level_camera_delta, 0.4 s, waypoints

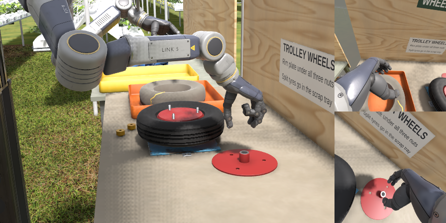R 178 348 1032, -6 99 9, 96 3 28, 46, tips 15 17 124, 24 77 126, 6 78 126, -10 40 66, -21 39 60. L -1 216 1574, 29 73 -61, -93 6 -37, 65, tips 15 -7 124, 21 -87 125, 4 -87 126, -13 -87 122, -28 -89 109. Base. Camera 457, -1 29 96, 100 3 0

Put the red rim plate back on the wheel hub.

R501544498491481492501t500499500i500501501m500500500r499500500l500500500 L500500499500500500499t500500500i500499500m500499500r500500500 B500500500
